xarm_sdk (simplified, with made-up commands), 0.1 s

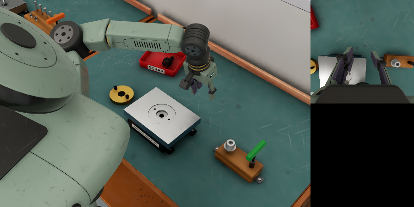R 675 -136 160, 28 -6 -96, -21 -98 0, 50. Base. Camera -151 -450 1006, 60 36 -72, 51 -86 -1
arm.set_servo_cartesian([674.6, -135.8, 159.7, 179.9, -16.5, -11.9])
arm.set_gripper_position(353)
base.move(0.0, 0.0, 0.0)

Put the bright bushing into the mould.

arm.set_servo_cartesian([646.5, -182.7, 161.7, 180.1, -10.8, -13.0])
base.move(0.1, 0.0, 0.0)
